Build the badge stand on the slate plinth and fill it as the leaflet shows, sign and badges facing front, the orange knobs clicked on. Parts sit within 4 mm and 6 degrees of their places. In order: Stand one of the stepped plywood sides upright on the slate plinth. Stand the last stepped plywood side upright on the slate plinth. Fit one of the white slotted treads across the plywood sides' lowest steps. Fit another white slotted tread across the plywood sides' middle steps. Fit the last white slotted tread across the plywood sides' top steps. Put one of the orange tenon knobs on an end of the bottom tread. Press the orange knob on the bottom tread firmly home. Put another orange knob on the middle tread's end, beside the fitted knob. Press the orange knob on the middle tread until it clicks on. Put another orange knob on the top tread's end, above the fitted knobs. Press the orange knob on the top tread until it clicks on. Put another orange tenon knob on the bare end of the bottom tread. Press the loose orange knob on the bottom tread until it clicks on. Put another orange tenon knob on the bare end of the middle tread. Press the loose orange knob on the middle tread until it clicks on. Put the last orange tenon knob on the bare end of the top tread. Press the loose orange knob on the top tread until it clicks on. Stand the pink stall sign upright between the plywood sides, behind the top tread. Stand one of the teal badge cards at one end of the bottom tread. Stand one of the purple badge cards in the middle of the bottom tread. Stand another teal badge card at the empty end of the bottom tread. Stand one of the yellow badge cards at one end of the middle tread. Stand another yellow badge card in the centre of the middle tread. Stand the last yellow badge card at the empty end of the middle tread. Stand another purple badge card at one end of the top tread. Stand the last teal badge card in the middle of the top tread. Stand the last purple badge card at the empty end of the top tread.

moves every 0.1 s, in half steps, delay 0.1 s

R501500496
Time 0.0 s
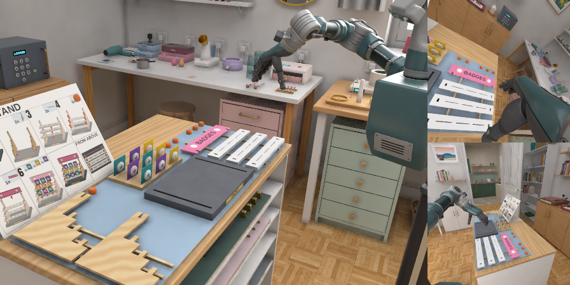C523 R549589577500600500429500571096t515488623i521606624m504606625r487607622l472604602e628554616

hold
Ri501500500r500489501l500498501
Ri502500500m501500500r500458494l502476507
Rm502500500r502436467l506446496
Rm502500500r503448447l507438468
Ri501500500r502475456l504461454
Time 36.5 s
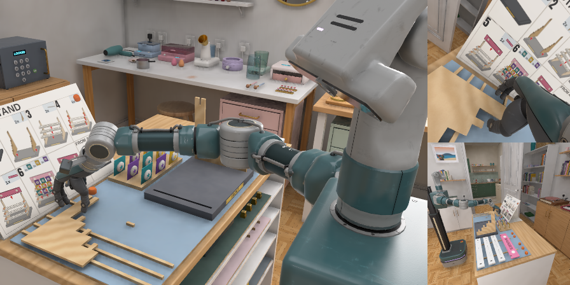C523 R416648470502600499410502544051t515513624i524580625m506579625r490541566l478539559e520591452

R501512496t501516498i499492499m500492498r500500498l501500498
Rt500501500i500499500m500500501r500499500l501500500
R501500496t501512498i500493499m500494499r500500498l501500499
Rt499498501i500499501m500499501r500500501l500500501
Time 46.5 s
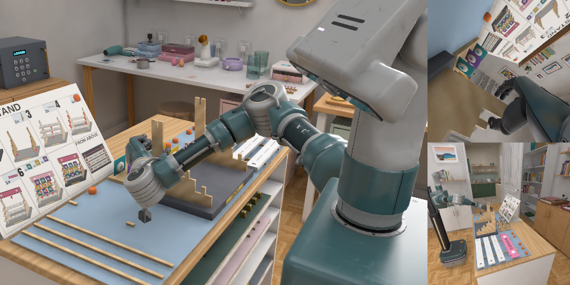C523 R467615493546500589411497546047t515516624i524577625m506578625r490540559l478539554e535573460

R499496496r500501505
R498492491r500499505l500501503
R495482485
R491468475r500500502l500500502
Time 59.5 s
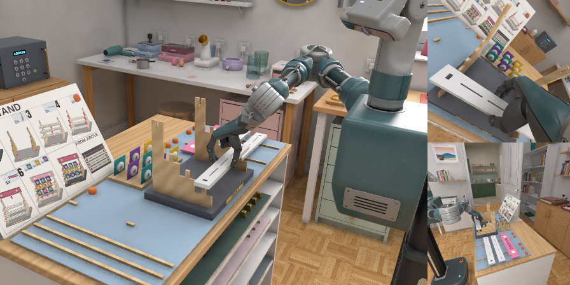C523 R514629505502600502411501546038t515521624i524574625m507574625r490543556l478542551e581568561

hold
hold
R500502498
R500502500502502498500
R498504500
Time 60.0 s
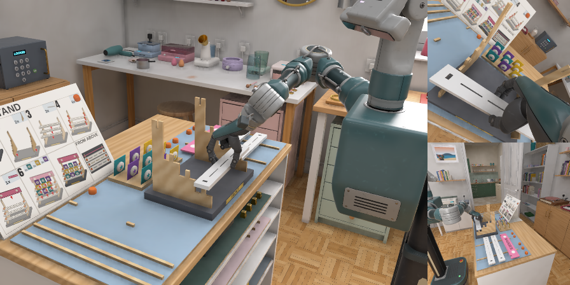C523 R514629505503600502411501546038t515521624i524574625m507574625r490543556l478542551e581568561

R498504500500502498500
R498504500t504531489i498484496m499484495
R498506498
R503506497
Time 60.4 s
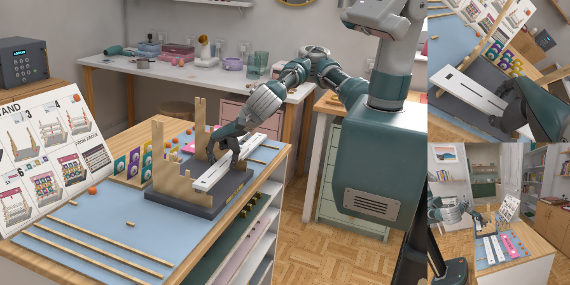C523 R513630505504600502412502547038t515521624i524574625m507574625r490543556l478542551e580569561

R505504495t504533489i498483496
R503504497t504535488i498482495m499483494
R498506498
R500510498498500502500
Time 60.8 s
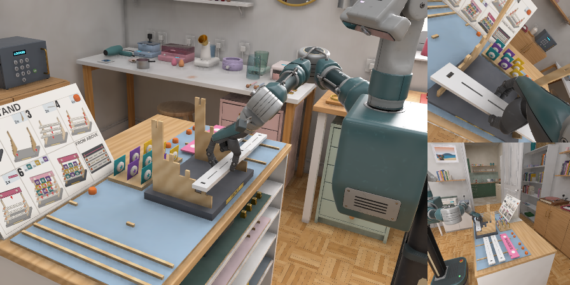C523 R513631505503600502412502547038t516521624i524574625m507574625r490543556l478542551e580569561

R500500498500500500500t504537487
R498500500
hold
hold
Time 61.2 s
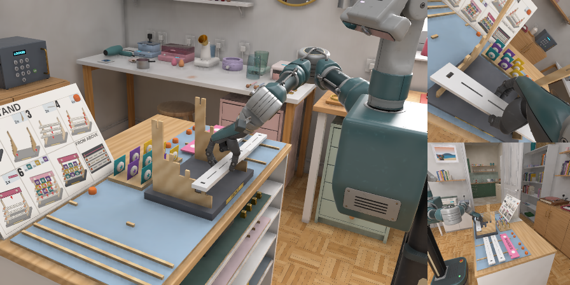C523 R513632505503600502412502547038t516521624i524574625m507574625r490543556l478542551e580570561

R503496497
hold
R498498498
R498492498
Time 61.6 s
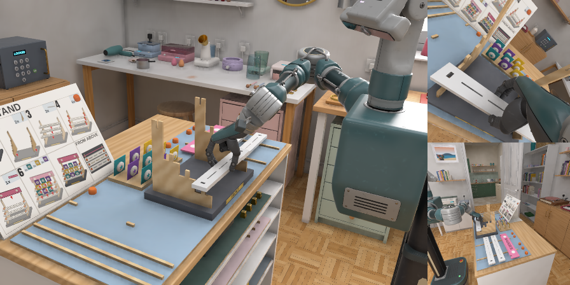C523 R513631505503600502412502547038t516521624i524574625m507574625r490543556l478542551e580569561

R500488498
R501484496502500498500t504536488
R501486496505498497500
R501490496505498497500
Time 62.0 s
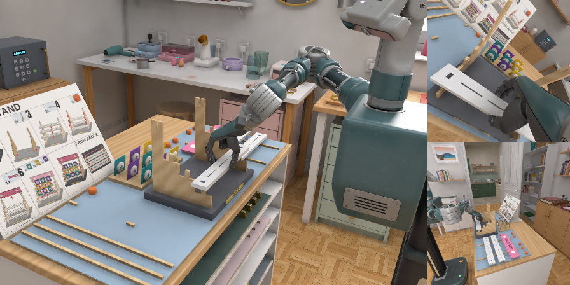C523 R513629505504600504411502546038t516521624i524574625m507574625r490543556l478542551e579568561

R503496497505500497500
hold
hold
Rt504535488i498483496m499484495
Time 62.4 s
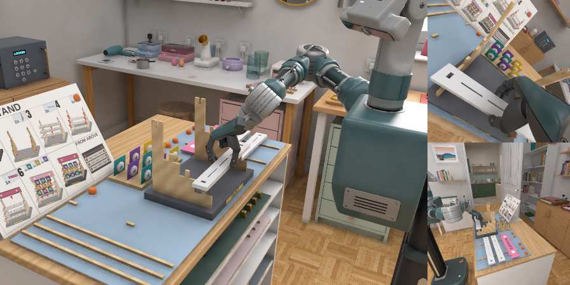C523 R513628505506600506411502546038t516521624i524574625m507574625r490543556l478542551e578567560

hold
hold
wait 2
R503500497
R502502498498498502500
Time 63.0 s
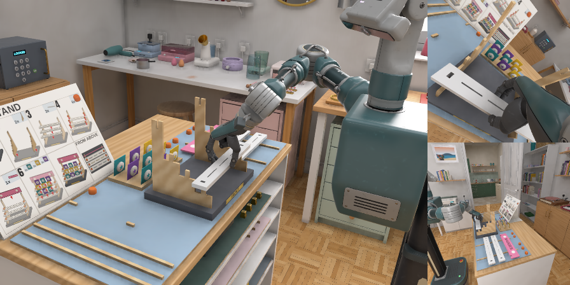C523 R513628505506600506411502546038t516521624i524574625m507574625r490543556l478542551e578567560

R500504498
R500504498498498502500
R500504498498498502500
R500506498
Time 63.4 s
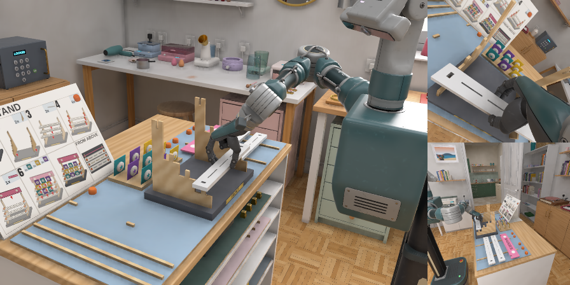C523 R513629505505600504411502545038t516521624i524574625m507574625r490543556l478542551e580568561

R500506498
R503506497498500502500
R503504495
R500506498
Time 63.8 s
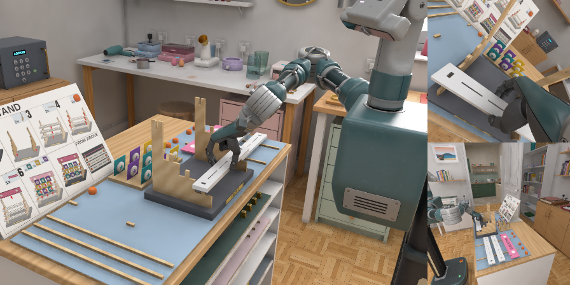C523 R513631505504600502410502545038t516521624i524574625m507574625r490543556l478542551e581570561

R498506500
R500508498
R503508497498500502500
R503510497
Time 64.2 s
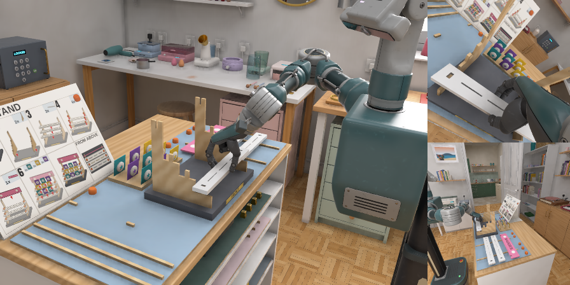C523 R513633505504600502410502544038t516521624i524574625m506574625r490543556l478542551e581571562

R502510498t503534488
R500510498
R500510498498500502500
R501510496
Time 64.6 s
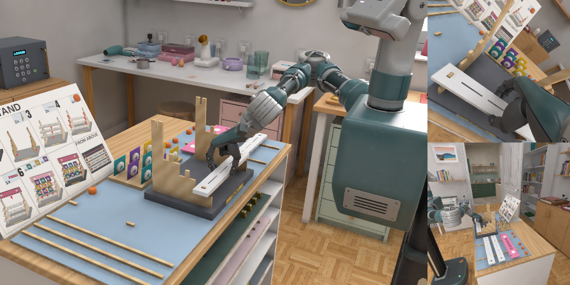C523 R513635505503600501410502544038t516521624i524574625m506574625r490543556l478542551e582573562

R501508496500500500500
R500504498
hold
hold
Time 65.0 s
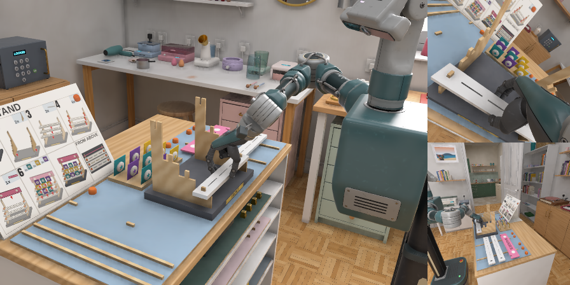C523 R513636505503600500410502544038t516521624i524574625m506574625r490543556l478542551e582574562

hold
Rt501523494i499488498m499489497
Rt500506499i500497500m500497500
Rt500499500i500501500m500501500
R501502496t500499500i500501500m500501500
Rt500499500i500502500m500502500
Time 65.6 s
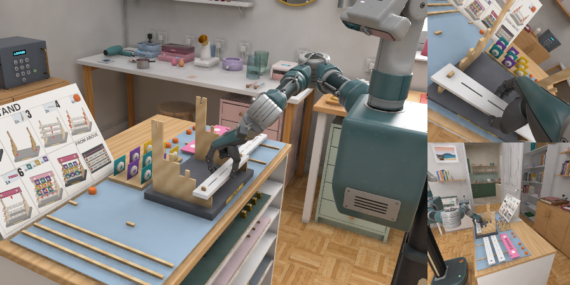C523 R513636505503600500410502544041t516519624i524575625m506575625r490543556l478542551e581574562

Rt500498500i500502500m500502500
Rt500492500i500507500m500507500r500499502l500499501
Rt500494500m500506500r500500504l500499504
Rt500496500i499503500m500503500r500499504l500499503
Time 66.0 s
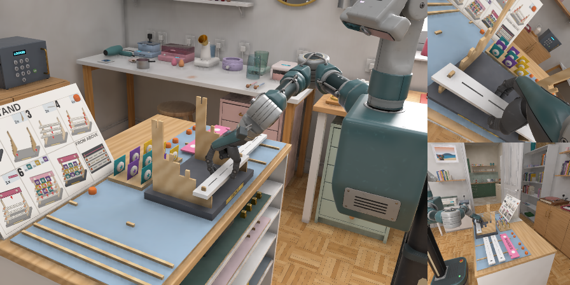C523 R513637505503600500410502544050t516514624i524580625m506580625r490542557l478541552e581574562

Rt499500500i499499500m500499500l501499505
R500496498r500497504l500500503
R500486498r500498504l500500503
R500474498t500501500r500499504l500500502e506480499
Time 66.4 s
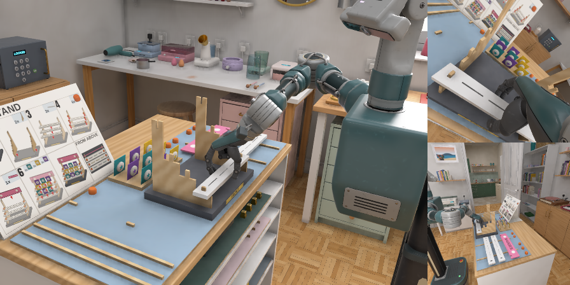C523 R513636505503600500410502544053t515513624i523581625m506581625r490540562l478540557e582573562

R502464500r500500502
R508460510r500500502
R520460529l501500501
R532460546498500498500
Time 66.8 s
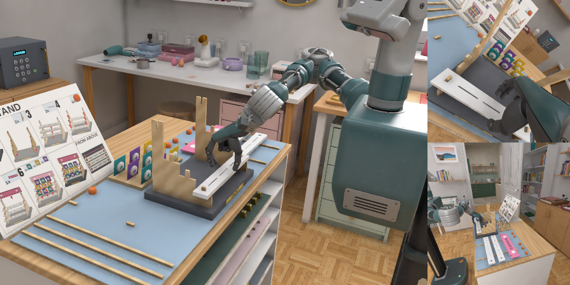C523 R515629507503600500410502544052t515513624i523580625m506580625r490540565l478540558e588569563

R545456562l501499501
R554454570498500498500
R557464575498500498500
R553482574
